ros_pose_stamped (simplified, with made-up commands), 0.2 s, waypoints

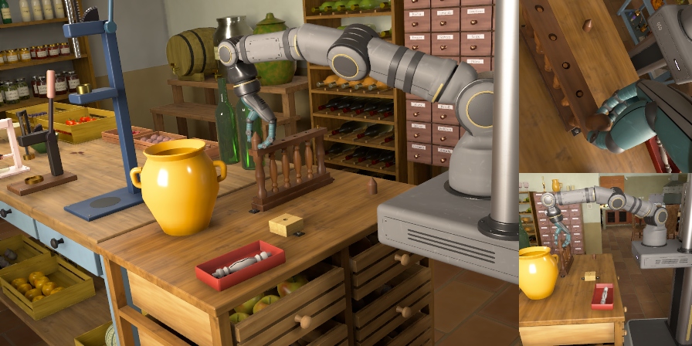R 577 114 173, 36 14 -92, -86 -34 -39, 21, tips 13 23 104, 18 57 105, 3 55 104. Base. Camera -444 978 506, 73 -62 -30, -66 -74 -10
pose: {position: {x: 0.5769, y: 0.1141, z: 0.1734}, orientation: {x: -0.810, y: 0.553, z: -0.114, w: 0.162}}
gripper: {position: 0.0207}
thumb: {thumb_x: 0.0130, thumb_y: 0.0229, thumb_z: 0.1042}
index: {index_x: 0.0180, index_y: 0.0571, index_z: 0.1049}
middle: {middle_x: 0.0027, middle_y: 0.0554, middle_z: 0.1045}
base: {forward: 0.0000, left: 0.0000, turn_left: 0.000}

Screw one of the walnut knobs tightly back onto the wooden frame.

pose: {position: {x: 0.5769, y: 0.1132, z: 0.1739}, orientation: {x: -0.811, y: 0.550, z: -0.113, w: 0.162}}
gripper: {position: 0.0076}
thumb: {thumb_x: 0.0130, thumb_y: 0.0219, thumb_z: 0.1042}
index: {index_x: 0.0180, index_y: 0.0581, index_z: 0.1049}
middle: {middle_x: 0.0027, middle_y: 0.0564, middle_z: 0.1045}
base: {forward: -0.0001, left: -0.0001, turn_left: 0.000}
